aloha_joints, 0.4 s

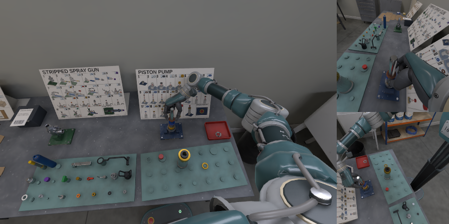R joints 51 38 -66 60 112 -74 -52, 513 -143 143, -47 18 -86, 37 93 -1, 16, tips 14 24 124, 15 67 125, 6 44 68, -10 41 61, -22 40 55. Torso joints 872. Base. Head -15 55. Camera 124 -23 783, 55 -15 -82, -26 -97 0
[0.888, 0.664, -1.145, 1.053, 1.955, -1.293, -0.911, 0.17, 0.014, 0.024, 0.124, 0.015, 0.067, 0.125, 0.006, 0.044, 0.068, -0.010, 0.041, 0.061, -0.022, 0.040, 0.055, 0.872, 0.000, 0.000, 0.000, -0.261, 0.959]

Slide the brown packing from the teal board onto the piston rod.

[0.868, 0.628, -1.152, 0.978, 1.956, -1.278, -0.972, 0.01, 0.014, 0.030, 0.123, 0.015, 0.061, 0.124, 0.006, 0.044, 0.068, -0.010, 0.041, 0.061, -0.021, 0.040, 0.055, 0.873, 0.000, 0.000, 0.000, -0.260, 0.959]
